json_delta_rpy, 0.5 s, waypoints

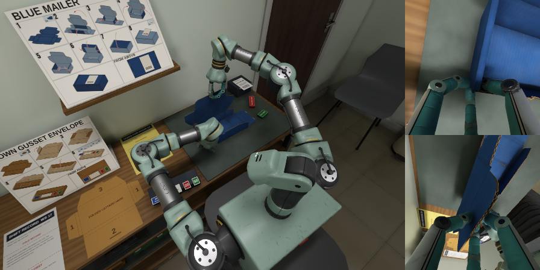R 602 -176 237, -6 23 -97, -98 15 10, 0, tips 0 -7 146, 7 4 145, -2 6 145. L 485 -58 45, 34 -8 -94, 64 -71 29, 5, tips 0 13 143, 9 -6 141, -3 -7 139. Base. Camera -42 234 862, 57 -29 -77, -52 -85 -6

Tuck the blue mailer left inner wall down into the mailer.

{"right": {"position": {"x": -0.2, "y": 0.4, "z": -3.1}, "rotation": {"roll": 0.0, "pitch": 0.4, "yaw": 0.0}, "grip": 0.28, "thumb": {"thumb_x": 0.0, "thumb_y": 26.1, "thumb_z": -17.2}, "index": {"index_x": -33.2, "index_y": -19.7, "index_z": -33.1}, "middle": {"middle_x": 32.9, "middle_y": -24.0, "middle_z": -40.9}}, "left": {"position": {"x": -0.1, "y": -0.5, "z": 1.7}, "rotation": {"roll": -3.1, "pitch": -3.8, "yaw": -0.3}, "grip": 0.09, "thumb": {"thumb_x": 0.0, "thumb_y": -20.6, "thumb_z": -14.2}, "index": {"index_x": -24.5, "index_y": 14.9, "index_z": -20.3}, "middle": {"middle_x": 18.9, "middle_y": 15.3, "middle_z": -17.8}}, "base": {"forward": 0.0, "left": -0.1, "turn_left": 0.0}}
